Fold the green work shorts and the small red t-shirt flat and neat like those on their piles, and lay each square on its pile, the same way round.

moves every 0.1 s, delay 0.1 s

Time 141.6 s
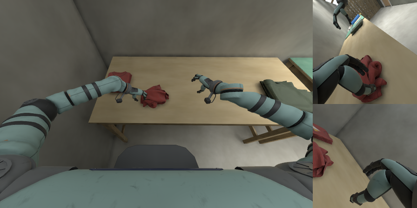C558 R561613351482591538464458583060t512503604i518575606m504576605e629573264 L477642346508600503402509480034t513484604i518437605m503437605e401582292 E500556

R523495488504495502500 L507514501500515504500
R521497489504495501500 L506513501500513504500
R517498492503497501500 L504511500500510503500
R512498494503498501500 L503508500500507502500
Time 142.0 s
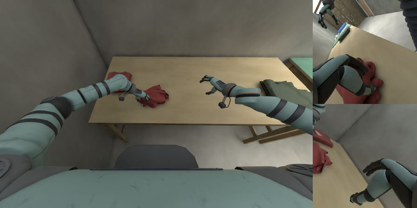C558 R571611346477588542458452577060t512503604i518575606m504576605e634565255 L480648347502600500400502502034t513484604i518437605m503437605e411585297 E500556

R506499496 L502505500500504501500
R501500498
L499500499
hold
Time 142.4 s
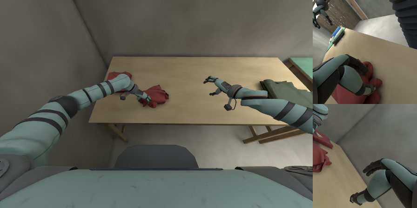C558 R574611345475586544458450575060t512503604i518575606m504576605e635563251 L481651347500600500400501510034t513484604i518437605m503437605e415585298 E500556

hold
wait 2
R499499498
hold
hold
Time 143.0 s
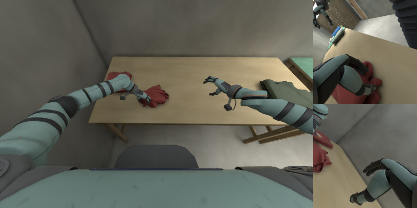C558 R574611345476586544458450575060t512503604i518575606m504576605e635563251 L481651347500600500400500509034t513484604i518437605m503437605e414585298 E500556

R500500499
hold
L500502499
L500505499
L500509499500501500500
L500513499
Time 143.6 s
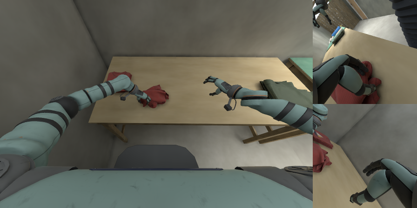C558 R574611345476586544458450575060t512503604i518575606m504576605e635563251 L481652347500600500400500510034t513484604i518437605m503437605e415586298 E500556

L499515499500502500500
L499515499
L500513499500501501500
L500511498
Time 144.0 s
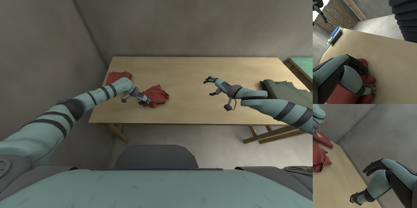C558 R574611345476586544458450575060t512503604i518575606m504576605e635563251 L481659347500600500401500512034t513484604i518437605m503437605e418589297 E500556

L499507498501501500500
Lm500499501
L498505499m500499502
hold
Lm500498503
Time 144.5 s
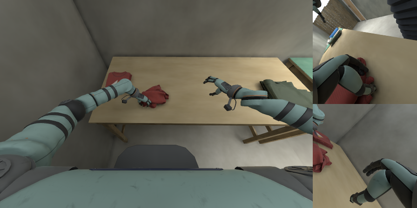C558 R574611345475586544458450575060t512503604i518575606m504576605e635563252 L481660347501600501401501513033t513484604i518437605m503438604e420590297 E500556

hold
Lt500495500i500505500m500503502
Lm500503501
Li500505500m500499501
Lt500496500i500505500
Lt500496500i500505500
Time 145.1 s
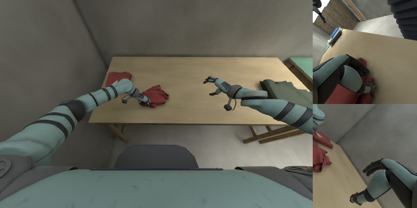C558 R574611345475586544458450575060t512503604i518575606m504576605e635563252 L481660347501600501401501513026t513480604i518442605m503440604e420590297 E500556

Li500505500
Lt500496500i500505500m500498502
Li500505500
Lt500497500i500505500
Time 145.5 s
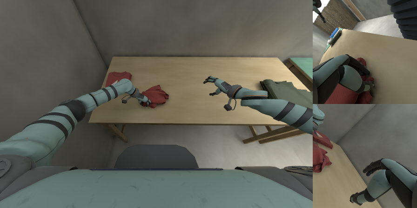C558 R574611345475586544458450575060t512503604i518575606m504576605e635563252 L481660347501600501401501513020t513476604i518448605m503439604e420591297 E500556

Lt500496500i500506500
Li500506500
Lt500496500i500506499
Lt500496500i500506499
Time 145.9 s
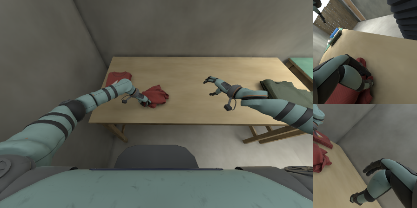C558 R574611345475586544458450575060t512503604i518575606m504576605e635563252 L481660347501600501401501513012t513472604i518454606m503439604e420590297 E500556

Lt500496500i500505499
Lt500495500i500505499
Lt500495500
Lt500493499
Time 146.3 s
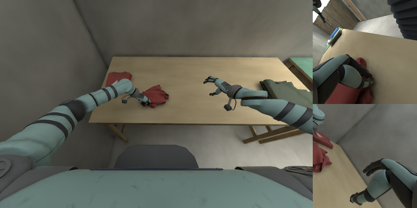C558 R574611345475586544458450575060t512503604i518575606m504576605e635563252 L481660347501600501401501513009t513470605i518458606m503439604e420590297 E500556

Lt500496499
Lt502482493i498513495m500503500
Lt504470485i496521489m501508499
Lt506464479i497526485m501511498
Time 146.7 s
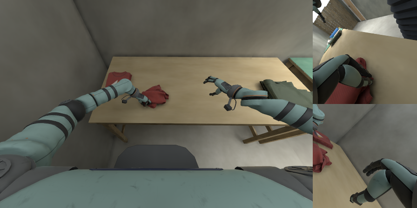C558 R574611345475586544458450575060t512503604i518575606m504576605e635563252 L481660347501600501401501513006t510468605i515457606m503440603e420590297 E500556

hold
hold
hold
Lt507477485m500506499
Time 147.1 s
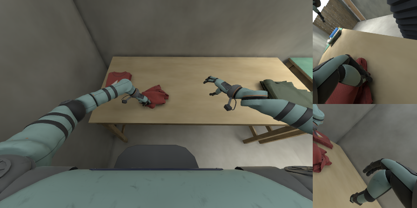C558 R574611345475586544458450575060t512503604i518575606m504576605e635563251 L481661347501600501401501513000t510455600i516470600m504445602e420591297 E500556

Lt507479487i498513491
hold
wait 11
L498497496499498500500
L496491493499496499500
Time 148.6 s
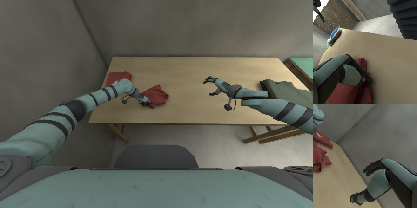C558 R574611345475586544458450575060t512503604i518575606m504576605e635563251 L481660347501600500401501513000t509454600i516469601m503444603e420590297 E500556

L495485491500494498500
L495478489500492497500
L496474490500491495500e473488493
L498472492500490494500
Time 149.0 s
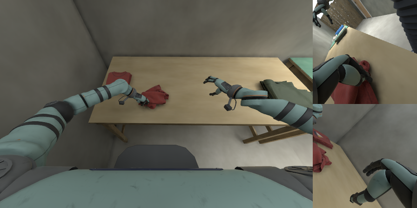C558 R574611345475586544458450575060t512503604i518575606m504576605e635563251 L479652343504600500400504502000t509452599i516469601m503444604e410588294 E500556

L499471494500489493500
L499470495501489493500
L499470495501489493500
L500470496501489493500
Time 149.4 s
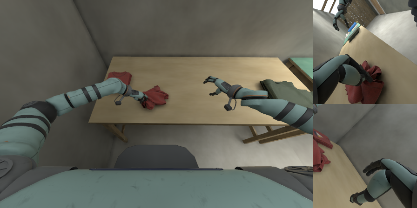C558 R574611345475586544458450575060t512503604i518575606m504576605e635563251 L479639341514599503402514485000t509452599i516469601m503444604e400583290 E500556

L501471496501490493500
L501473497500491494500
L501479498500493495500
L501485499501495496500
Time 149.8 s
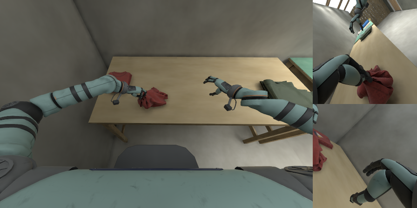C558 R574611345475586544458450575060t512503604i518575606m504576605e635563251 L480626340522597507407523471000t509452599i516469601m503444604e393578287 E500556

L501492499501497498500
hold
hold
hold
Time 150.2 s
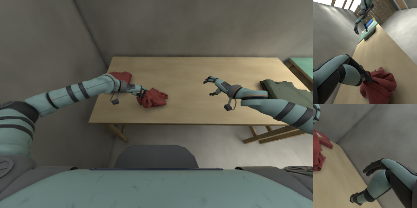C558 R574611345476586544458450575060t512503604i518575606m504576605e635563251 L480623340524597509409526468000t509452599i516469600m503444604e391576286 E500556

hold
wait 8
L500499500
L500492501501497498500
L501484503502494496500
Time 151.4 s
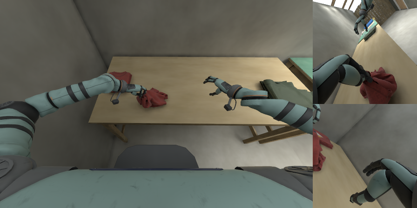C558 R574611345476586544458450575060t512503604i518575606m504576605e635563251 L480622340525596509409526467000t509452599i516470600m503444604e391576286 E500556

L503476505503492495500
L504469507504491493500
L504464508505489492500
L505462509506488491500
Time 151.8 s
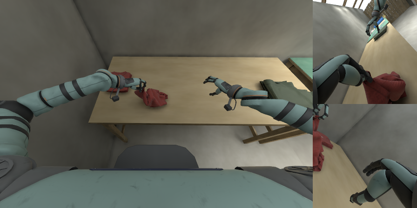C558 R574611345476586544458450575060t512503604i518575606m504576605e635563251 L482610343531593518417536457000t509452599i516470600m503444604e389574285 E500556

L505461509506487491500
L506461509506487491500
L507461509506488491500
L507461509506488491500
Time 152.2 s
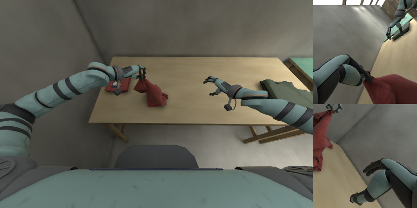C558 R574611345476586544458450575060t512503604i518575606m504576605e635563251 L485592348539586533432551447000t509452599i516470600m503444604e389576284 E500556

L507462510506489492500
L507461510507491493500
L509461510508492494500
L510462510508493494500
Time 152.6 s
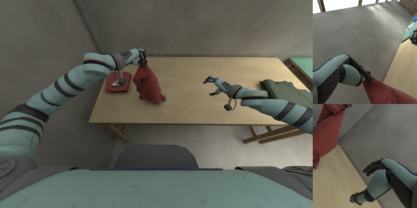C558 R574611345476586544458450575060t512503604i518575606m504576605e635563251 L488574353542578547447563443000t509452599i516470600m503444604e395581287 E500556

L510462510508493494500
L510462510508493494500
L510461510508493494500
L509461510508493494500
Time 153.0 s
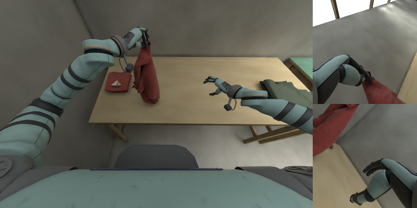C558 R574611345476586544458450575060t512503604i518575606m504576605e635563251 L493557359543568560460574446000t509452599i516470600m503444604e404582294 E500556

L509461508508493494500
L509460507508493494500
L507460506509494495500
L507460505509496495500
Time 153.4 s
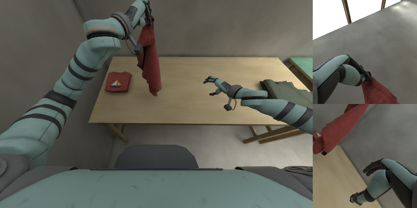C558 R574611345476586544458450575060t512503604i518575606m504576605e635563251 L497538364542556571472583451000t509452599i516470600m503444604e415580302 E500556

L507460505509497495500
L506460504509497495500
L505462503509497496500
L504466503508497496500
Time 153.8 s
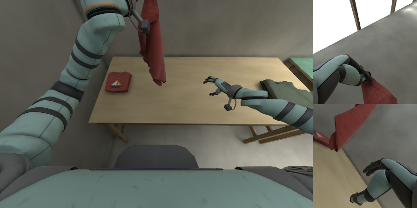C558 R574611345476586544458450575060t512503604i518575606m504576605e635563251 L500520367541543580480590461000t509452599i516470600m503444604e424574308 E500556

L503472502506498497500e510487507
L501480500505498498500e506490505
L500490499e503495502
hold
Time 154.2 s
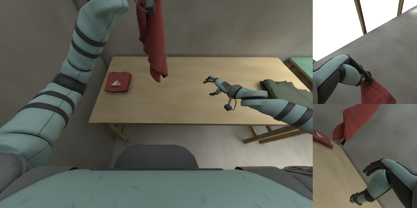C558 R574611345476586544458450575060t512503604i518575606m504576605e635563251 L501509368540535585485594468000t509452599i516470600m503444604e428568311 E500556

hold
hold
hold
hold
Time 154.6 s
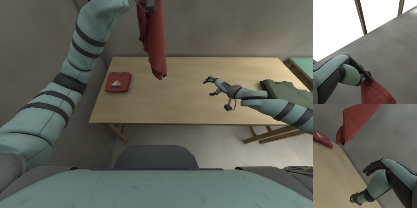C558 R574611345475586544458450575060t512503604i518575606m504576605e635563251 L501509368540535585485594469000t509452599i516470600m503444604e429568311 E500556

L499499498
hold
L499499498
hold
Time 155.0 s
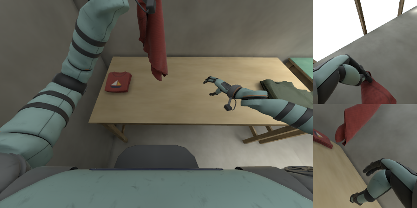C558 R574611345475586544458450575060t512503604i518575606m504576605e635563251 L501509368540535585485594469000t509452599i516470600m503444604e429568311 E500556

hold
hold
hold
hold
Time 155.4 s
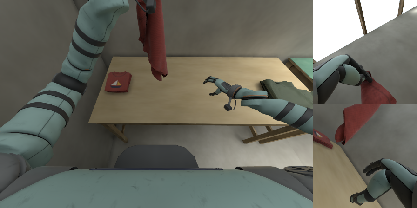C558 R574611345475586544458450575060t512503604i518575606m504576605e635563251 L501509368540535585485594469000t509452599i516470600m503444604e429568311 E500556

hold
hold
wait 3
E500493
E500471
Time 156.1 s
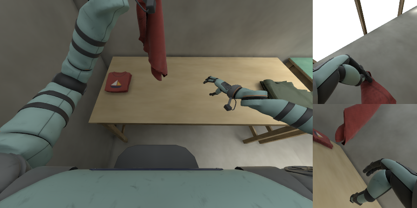C558 R574611345475586544458450575060t512503604i518575606m504576605e635563251 L501509368540535585485594469000t509452599i516470600m503444604e429568311 E500556

E500444
E500427
E500431
E500454
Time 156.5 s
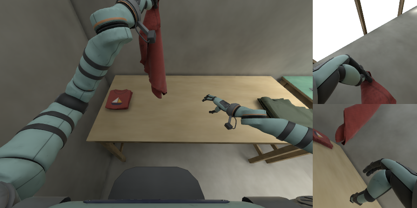C547 R574614342475586544457450575060t512503604i518575606m504576605e635567249 L501512365540535585485594469000t509452599i516470600m503444604e429571308 E500545

hold
hold
hold
hold
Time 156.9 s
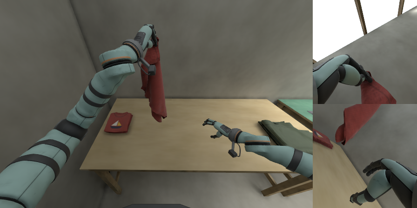C538 R574617340475586544457450575060t512503604i518575606m504576605e635570247 L501515363540535585485594469000t509452599i516470600m503444604e429574306 E500536

hold
hold
R497499502498500502500t500504500i500498500m500497500
R494498505495501504500t500505500m500498500
R492496508493502506500t501517499i500490500m500494500
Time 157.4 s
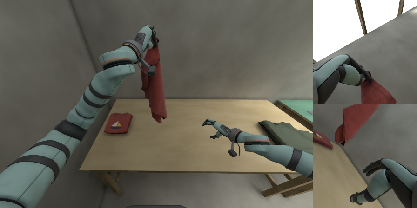C538 R573617341474587542459451577057t512504604i518574606m504574605e635570248 L501515363540535585485594469000t509452598i516470600m503444604e429574306 E500536

R490495510491503508500t500501500i500500499m500499500
R487495512489503509500t501511499i500492499m500495500
R486495512489503509500t500494500i500502500m500501500
R486495512489503510500m500501500
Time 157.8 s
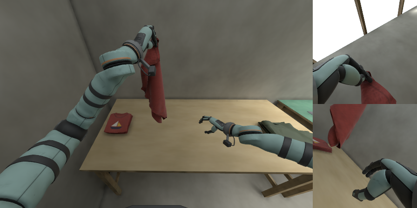C538 R568615346464588530468458585042t513514604i518568605m504570605e634565257 L501515363540535585485594469000t509452598i516470600m503444604e429574306 E500536

R485495512489504510500
R485495511489504510500i500502500e492488522
R484496511489503510500
R484497511489503510500
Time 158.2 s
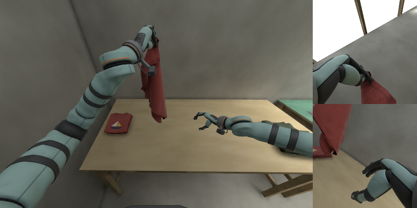C538 R561613351452586517479470593051t513508604i518571605m504572605e630560267 L501515363540535585485594469000t509452598i516470600m503444604e429574306 E500536

R484498510489503510500
R483498510490503511500
R483498509491503512500e490501516
R483499509493503513500e492514511
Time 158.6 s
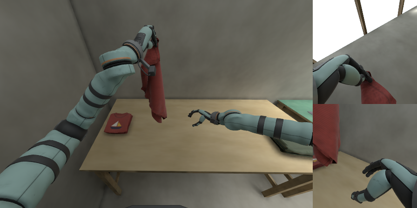C538 R553612356438578506487483598052t513507604i518572605m504572605e626555276 L501515363540535585485594469000t509452598i516470600m503444604e429574306 E500536

R483500509495503514500
R483500508495503514500
R482500508495502515500
R480500508495502515500
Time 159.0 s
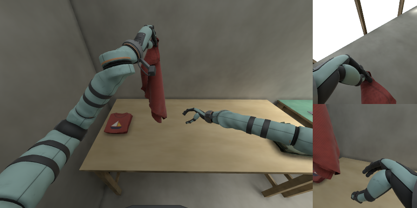C538 R545612360423564502494490599052t513507604i518572605m504572605e622564280 L501515363540535585485594469000t509452598i516470600m503444604e429574306 E500536

R481500507495503515500
R481501506496503514500
R482501505496503512500 L499500498
R486501503497502510500
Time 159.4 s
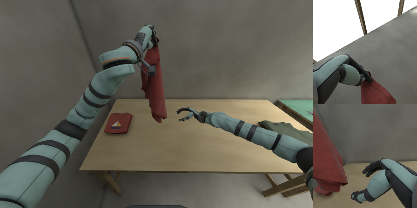C538 R536611363411546500499497600052t513507604i518572605m504572605e617577281 L501515363540535585485594469000t509452598i516470600m503444604e429574306 E500536

R490501502498501507500
R495501500499501504500
R498500499
R499500499500500500500
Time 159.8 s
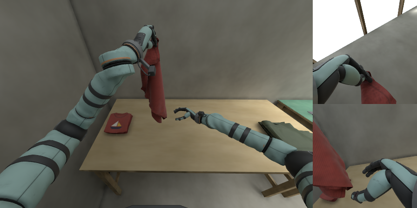C538 R532611365407537501501500600052t513507604i518572605m504572605e614584282 L501515363540535585485594469000t509452598i516470600m503444604e429574306 E500536

hold
R499500499
R494501499
R489503500
R483504501
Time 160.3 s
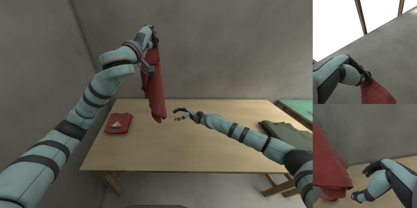C538 R530612365407537500500500600052t513507604i518572605m504572605e613584282 L501515363540535585485594469000t509452598i516470600m503444604e429574306 E500536

R478506501
R476507501
R477507501
R481505501
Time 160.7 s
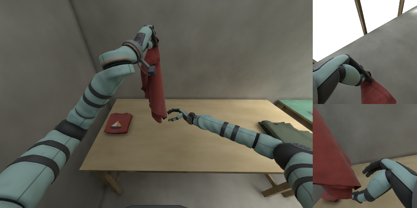C538 R521615366407537500500500600052t513507604i518572605m504572605e609583287 L501515363540535585485594469000t509452598i516470600m503444604e429574306 E500536

R487503500
R493502499
hold
hold
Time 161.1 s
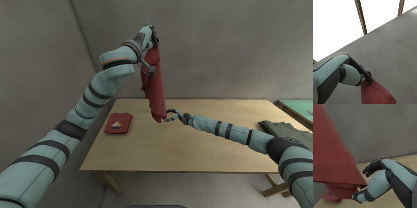C538 R516616366407537500500500600052t513507604i518572605m504572605e605581291 L501515363540535585485594469000t509452598i516470600m503444604e429574306 E500536

hold
Rt500506500i500495500m500495500
hold
Ri500495500m500495500
Rt500504500i500495500m500495500
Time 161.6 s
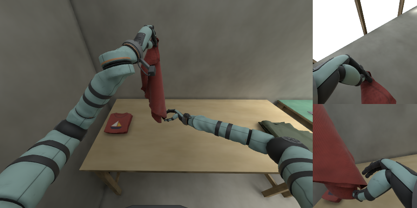C538 R516616366407538500500500600043t513512604i518567605m504568605e605580291 L501515363540535585485594469000t509452598i516470600m503444604e429574306 E500536

Rt500504500i500495500m500495500
Rt500504500i500495500m500495500
Rt500504500i500495500m500496500
Rt500504500i500495500m500496500
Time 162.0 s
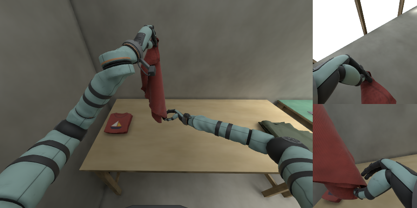C538 R516616366407538500500500600033t513516604i518562605m504562605e605580292 L501515363540535585485594469000t509452598i516470600m503444604e429574306 E500536

Rt500504500i500495500m500496500
Rt500504500i500495500m500496500
Rt500504500i500495500m500496500
Rt500504500i500495500m500496500
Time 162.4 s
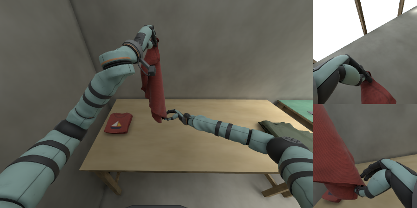C538 R516616366407538500500500600023t513521604i518556605m504557605e605580292 L501515363540535585485594469000t509452598i516470600m503444604e429574306 E500536

Rt500504500i500495500m500496500
Rt499504500i500494500m500496500
Rt499504500i500494500m500496500
Rt500504500i500494500m500496500
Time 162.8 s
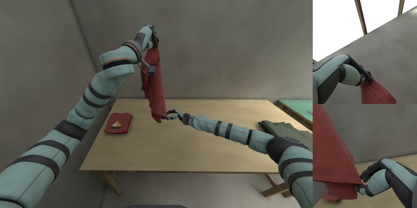C538 R516616366407538500500500600013t513525604i518549606m504552605e605580292 L501515363540535585485594469000t509452598i516470600m503444604e429574306 E500536

Rt500505500i500494500m500496500
Rt500505500i500494499m500495500
Rt500505500i500493498m499495500
Rt500505500m499495500
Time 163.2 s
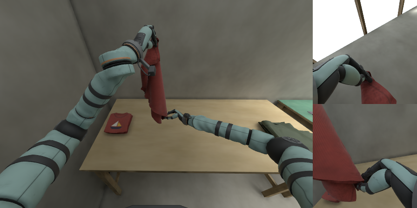C538 R516616366407538500500500600002t513530605i518543606m504547605e605580292 L501515363540535585485594469000t509452598i516470600m503444604e429574306 E500536

Rt500506500m500495500
Rt500507500m500495500
Rt500507499m500495500
Rt501511496i499495498m500497498
